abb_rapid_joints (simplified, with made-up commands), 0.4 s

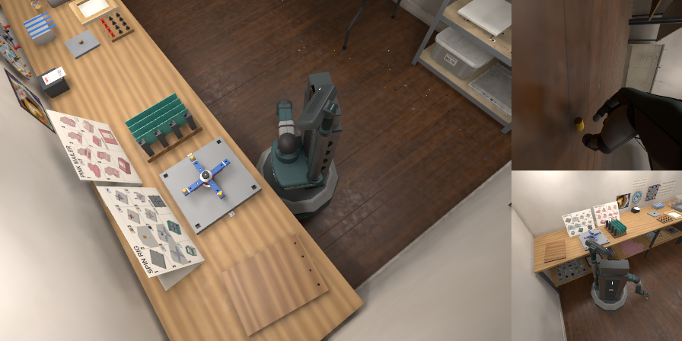R joints 97 100 67 -46 -63, -37 -619 38, -60 -47 -65, 62 -78 -1, 16, tips 15 25 124, 15 69 125, 6 43 75. Torso joints 137. Base. Camera 233 825 2100, 1 -43 -90, -99 13 -8
MoveAbsJ [96.8,100.2,67.1,-45.6,-62.9], v10, fine, tool0;
g_MoveTo 16.3;
Set_thumb [15.0,24.8,123.9];
Set_index [15.1,68.8,125.1];
Set_middle [6.1,43.4,74.6];
Set_torso [137.3];
Set_base [0.0,0.0,0.0];

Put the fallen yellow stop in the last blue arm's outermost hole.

MoveAbsJ [96.8,103.3,63.5,-45.2,-62.9], v50, fine, tool0;
g_MoveTo 16.7;
Set_thumb [14.5,24.3,124.2];
Set_index [14.8,68.8,125.1];
Set_middle [6.1,43.5,74.7];
